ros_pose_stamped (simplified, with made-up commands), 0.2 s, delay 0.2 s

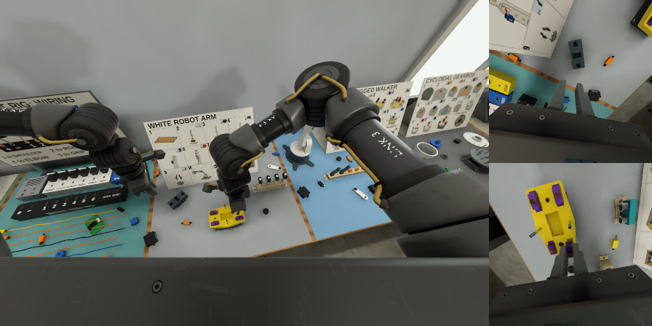R 343 29 893, 0 0 -100, 98 22 0, 11. L 379 325 947, 0 0 -100, -89 -46 0, 19. Base. Head 0 55. Camera 123 0 1475, 57 0 -82, 0 -100 0
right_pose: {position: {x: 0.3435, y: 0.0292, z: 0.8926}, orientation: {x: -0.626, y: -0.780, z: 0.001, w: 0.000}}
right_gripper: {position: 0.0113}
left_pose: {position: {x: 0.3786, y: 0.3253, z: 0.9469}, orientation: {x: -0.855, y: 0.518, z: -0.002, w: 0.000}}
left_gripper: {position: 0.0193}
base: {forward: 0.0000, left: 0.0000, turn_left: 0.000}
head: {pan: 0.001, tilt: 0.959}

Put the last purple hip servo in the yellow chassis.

right_pose: {position: {x: 0.3433, y: 0.0288, z: 0.8863}, orientation: {x: -0.623, y: -0.782, z: 0.001, w: 0.000}}
right_gripper: {position: 0.0003}
left_pose: {position: {x: 0.3783, y: 0.3255, z: 0.9469}, orientation: {x: -0.855, y: 0.518, z: -0.002, w: 0.000}}
base: {forward: -0.0001, left: 0.0000, turn_left: 0.000}
